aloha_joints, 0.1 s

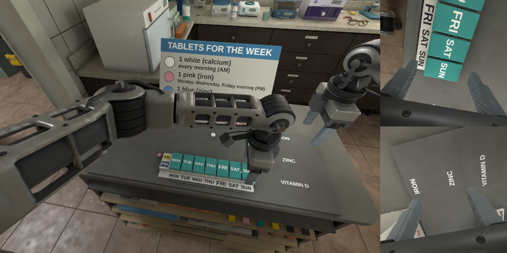R joints 82 48 -86 87 -95 88 -51, 500 -262 144, 0 0 -100, -100 -1 0, 68. L joints 72 -5 -90 74 -108 86 -9, 399 -102 64, 0 0 -100, 100 1 0, 76. Torso joints 416. Base. Camera 118 15 508, 67 13 -73, 18 -98 0
[1.253, -0.085, -1.577, 1.299, -1.883, 1.506, -0.161, 0.69, 1.438, 0.830, -1.496, 1.514, -1.658, 1.542, -0.899, 0.62, 0.416, 0.000, 0.000, 0.000]

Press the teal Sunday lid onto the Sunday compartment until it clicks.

[1.298, 0.008, -1.542, 1.426, -1.844, 1.557, -0.139, 0.69, 1.438, 0.829, -1.496, 1.514, -1.658, 1.543, -0.898, 0.62, 0.416, 0.000, 0.000, 0.000]
